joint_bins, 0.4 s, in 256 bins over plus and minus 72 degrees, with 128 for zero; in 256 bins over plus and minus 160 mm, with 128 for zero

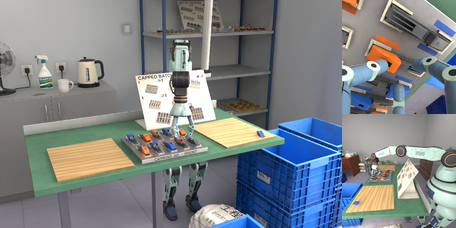R joints 26 75 30 2 61 -27, 662 -339 63, 15 -8 -99, 99 1 15, 39, tips 0 -26 145, 25 14 147, -25 14 146. Torso joints 311. Base. Camera 1960 -977 603, -87 40 -29, 42 91 -1

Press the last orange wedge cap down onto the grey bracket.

128 128 128 128 127 128 80 128 123 131 128 128 128 128 128 128 128 128 128 128
